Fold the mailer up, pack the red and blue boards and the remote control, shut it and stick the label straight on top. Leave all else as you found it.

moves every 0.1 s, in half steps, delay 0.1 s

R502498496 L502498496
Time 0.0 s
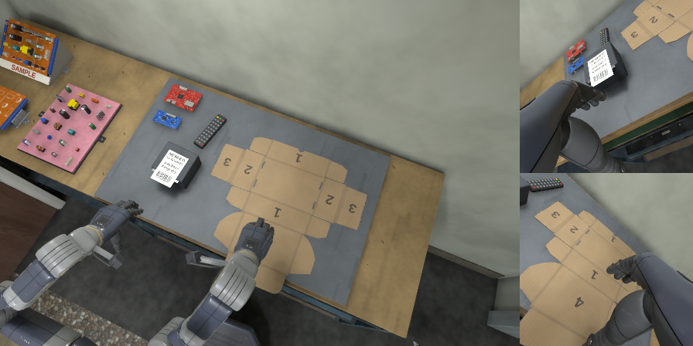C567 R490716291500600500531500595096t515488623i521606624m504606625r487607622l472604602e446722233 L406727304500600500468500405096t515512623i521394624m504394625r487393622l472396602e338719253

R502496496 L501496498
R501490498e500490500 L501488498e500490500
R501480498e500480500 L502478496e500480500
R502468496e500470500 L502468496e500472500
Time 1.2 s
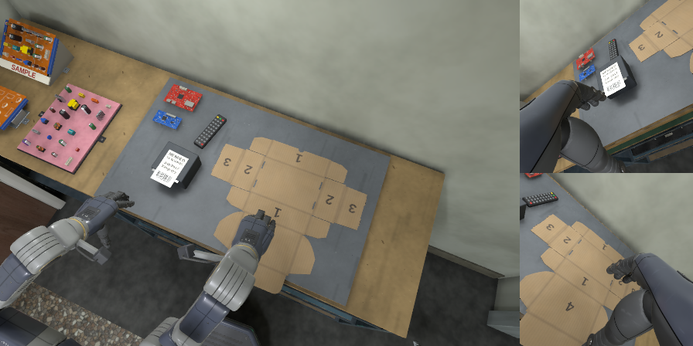C567 R490696291500600500531500595096t515488623i521606624m504606625r487607622l472604602e447701233 L406706304500600500469500405096t515512623i521394624m504394625r487393622l472396602e338699253

R502460496e502462501 L502460496e500462500
R501462498e500464500 L501464498e500466500
R501464498e500466500 L501464498e500468500
R502468496e500470500 L501466498e499470502
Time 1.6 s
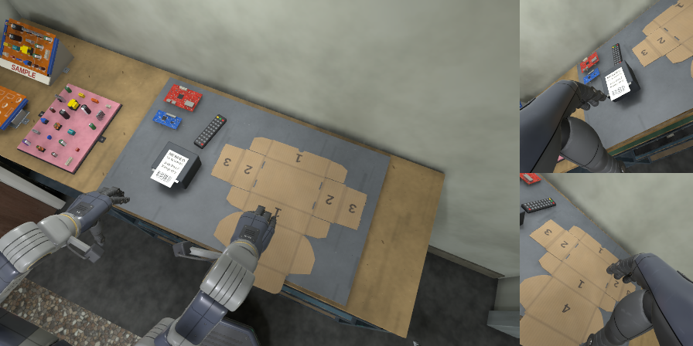C567 R490687292500600500531500595096t515488623i521606624m504606625r487607622l472604602e447693233 L406698304500600500469500405096t515512623i521394624m504394625r487393622l472396602e338691253

R502464496e500466500 L502462496e499464502
R502458496e500460500 L502458496e500460500
R502460496e502462501 L502460496e500462500
R502464496e500466500 L502464496e500466500
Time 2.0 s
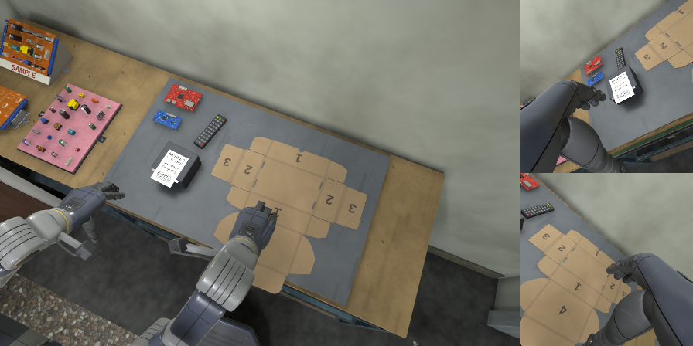C567 R490679291500600500531500595096t515488623i521606624m504606625r487607622l472604602e447685233 L406690304500600500469500405096t515512623i521394624m504394625r487393622l472396602e338682253

R502466496e500466500 L502466496e500468500
R501466498e500468500 L502466496e499470502
R501462498e502464501 L502460496e499464502
R502460496e500462500 L502458496e500460500
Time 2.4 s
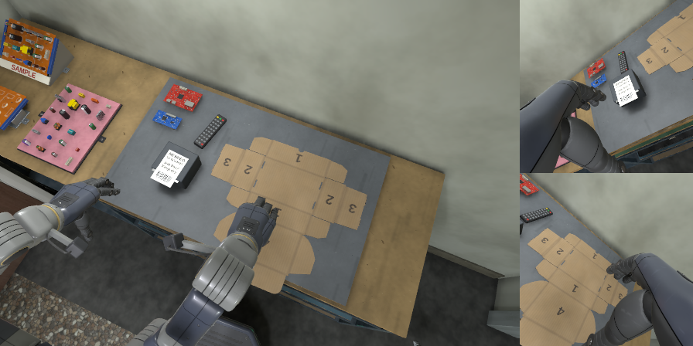C567 R490671292500600500531500595096t515488623i521606624m504606625r487607622l472604602e447677233 L406682304500600500469500405096t515512623i521394624m504394625r487393622l472396602e338674253

R503460495e500462500 L502460496e500462500
R502460496e500462500 L502460496e500464500
R502466496e500466500 L501466498e500468500
R502468496e500470500 L501468498e500470500
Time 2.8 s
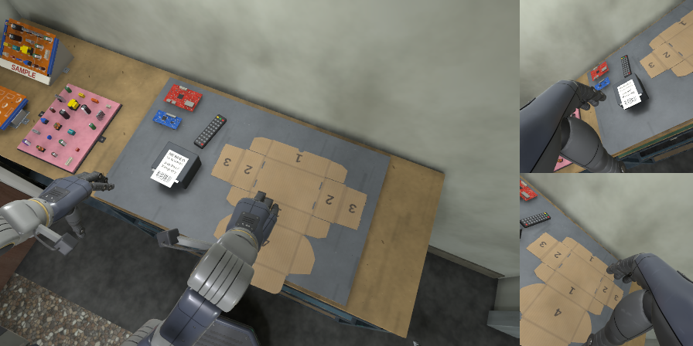C567 R490663291500600500531500595096t515488623i521606624m504606625r487607622l472604602e447669233 L406674304500600500469500405096t515512623i521394624m504394625r487393622l472396602e338666253

R502472496e500474500 L502472496e499474502
R502480496e498480499 L502480496e498478499
hold
hold
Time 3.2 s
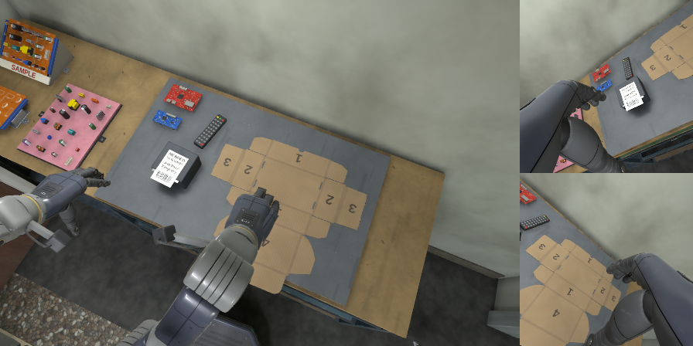C567 R490659291500600500531500595096t515488623i521606624m504606625r487607622l472604602e447665233 L406670304500600500468500405096t515512623i521394624m504394625r487393622l472396602e338662253

hold
hold
hold
hold
Re513512515
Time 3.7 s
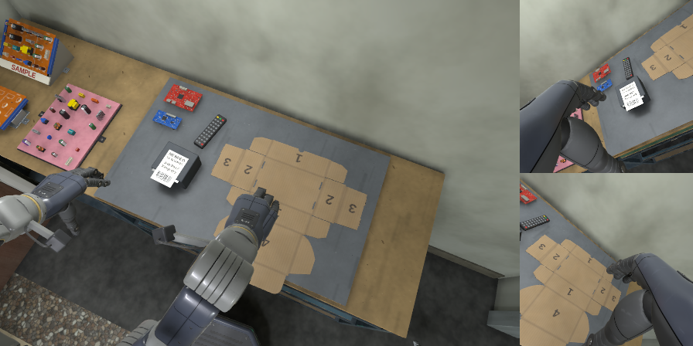C567 R490659291500600500531500595096t515488623i521606624m504606625r487607622l472604602e447665233 L406670304500600500469500405096t515512623i521394624m504394625r487393622l472396602e338662253

Re523528527
Re533530534
Re525526526
hold
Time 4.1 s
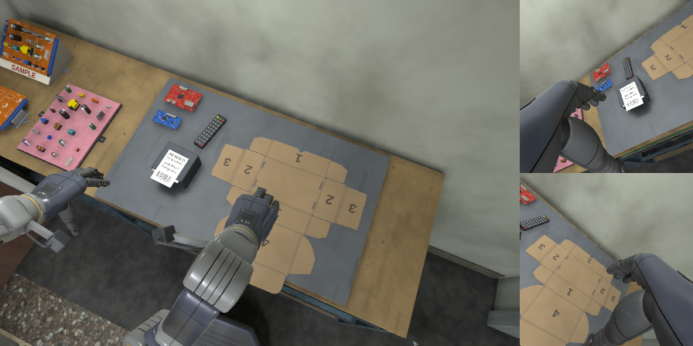C567 R490659292500600500531500595096t515488623i521606624m504606625r487607622l472604602e452671239 L406670304500600500469500405096t515512623i521394624m504394625r487393622l472396602e337662253

hold
hold
B502499500
B511494498
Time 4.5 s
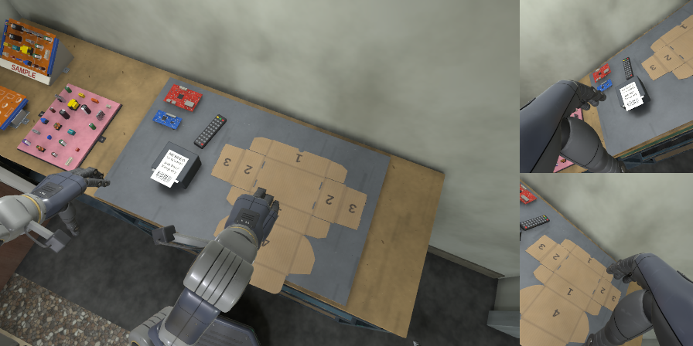C567 R490659291500600500531500595096t515488623i521606624m504606625r487607622l472604602e452671239 L406670304500600500469500405096t515512623i521394624m504394625r487393622l472396602e338661253

B523486496
B534479494
B542475493
B548472492
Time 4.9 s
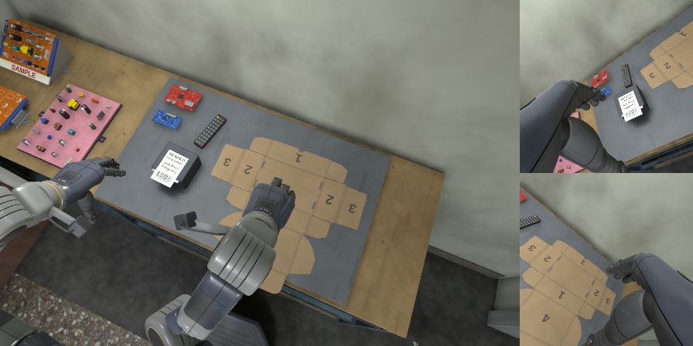C567 R504659301500600500533500594096t515488623i521606624m504606625r487607622l472604602e466671250 L420670315501600500467500406096t515512623i521394624m504394625r487393622l472396602e351661266

B548471492
L495498496 B545473493
B538478494
B529483495
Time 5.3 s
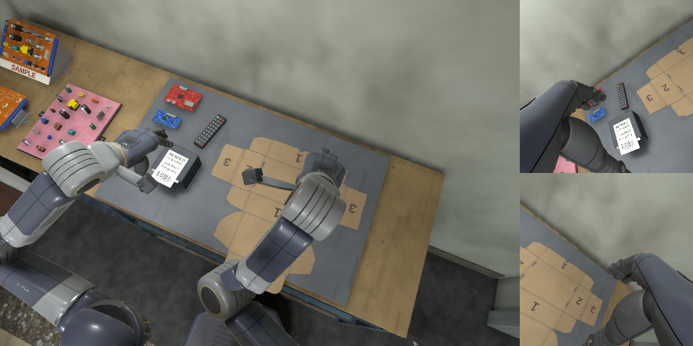C567 R525659316500600499535501594096t515488623i521606624m504606625r487607622l472604602e484671264 L442670332500600499465499406096t515512623i521394624m504394625r487393622l472396602e370661282

B517490497
hold
R495496493
hold
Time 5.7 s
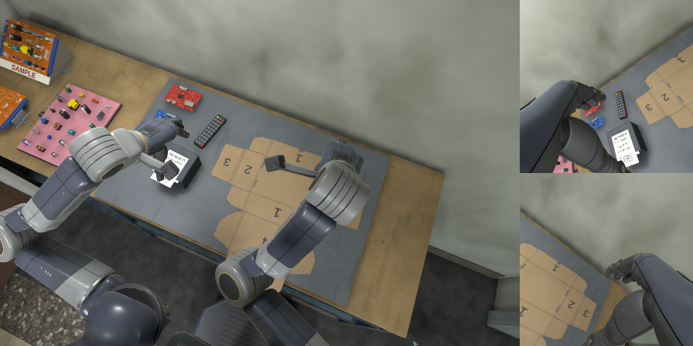C567 R529659318500600500536500593096t515488623i521606624m504606625r487607622l472604602e488671267 L446670334500600500464500407096t515512623i521394624m504394625r487393622l472396602e374661286

hold
hold
hold
hold
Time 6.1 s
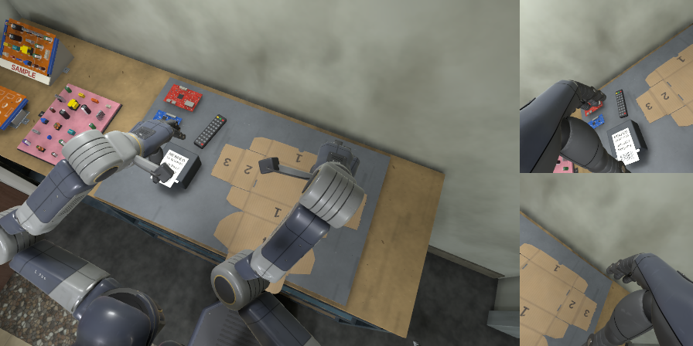C567 R529659318500600500536500593096t515488623i521606624m504606625r487607622l472604602e489671267 L446670334500600499464500407096t515512623i521394624m504394625r487393622l472396602e375661286

hold
hold
hold
R504526495504488502500 L515522496502512496500
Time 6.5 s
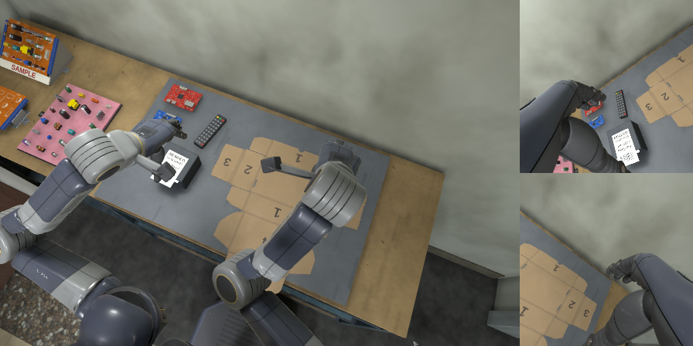C567 R528659318500600500536500593096t515488623i521606624m504606625r487607622l472604602e489671267 L445670334500600500464500407096t515512623i521394624m504394625r487393622l472396602e375661286

R507554495506476501500 L530546497504524495500
R508570493508470502500e449502453 L535560497505530494500
R507572490510468503500 L534562494505532494500
R503574486510468503500e457490455 L532564489506532492500e503572493
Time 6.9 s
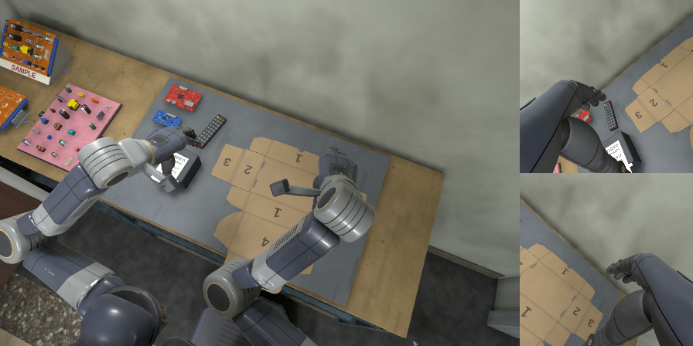C567 R530673317498600505515495599096t515488623i521606624m504606625r487607622l472604602e482675261 L452682334505600502446505416096t515512623i521394624m504394625r487393622l472396602e375676287

R508576488508468502500 L536564491506532492500
R505576489508468502500e489512486 L536564495506532492500
R508576493508468502500e499522497 L538564496506534492500
R508576493510468503500e508528506 L538564496505534494500
